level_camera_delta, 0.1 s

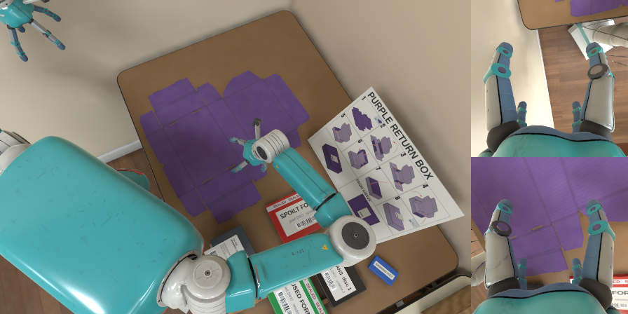R 37 916 325, -26 94 22, 72 34 -60, 126, tips 0 -73 123, 72 0 123, 0 72 123, -72 0 123. L -543 651 578, 6 100 1, 89 -5 -45, 126, tips 0 73 123, 73 0 123, 0 -73 123, -73 0 123. Base. Camera 1018, -1 94 33, 100 1 0

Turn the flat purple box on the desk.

Rt500500500i500500500m500500500r500500500 L502522512498491494500 B500500500
